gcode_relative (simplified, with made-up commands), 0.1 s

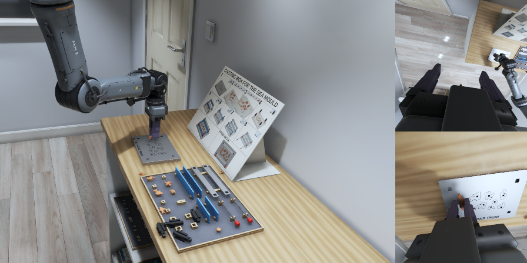R 383 18 42, 0 0 -100, 0 -100 0, 17. L 440 374 555, 0 0 -100, 0 -100 0, 94. Base. Camera -6 -1152 665, 39 81 -44, 91 -40 8

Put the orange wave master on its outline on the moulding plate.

T1 G91 G1 X-0.4 Y-0.1 Z0.7 A0.0 B0.0 C0.0 S14.5
